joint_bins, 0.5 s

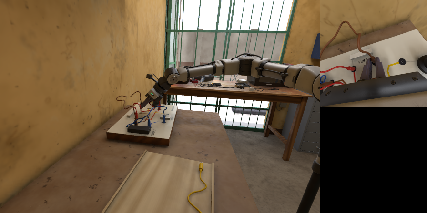R joints 59 96 -101 85 74 -42 35, 940 -176 81, 67 1 -74, 1 -100 -1, 11. Torso joints 595. Base. Camera 610 628 360, 27 -91 -31, -96 -29 3

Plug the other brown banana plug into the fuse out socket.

128 124 126 129 119 131 133 0 128 128 128 128
